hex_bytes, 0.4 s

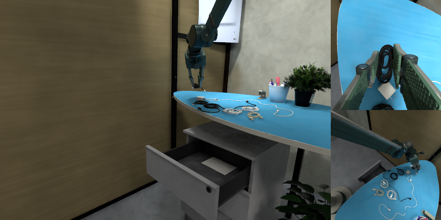R 196 156 1260, 15 83 54, 99 -17 -1, 31. Camera 998, 0 26 97, 100 0 0

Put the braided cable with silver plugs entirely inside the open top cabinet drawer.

5A974B62875D7B890FD0A
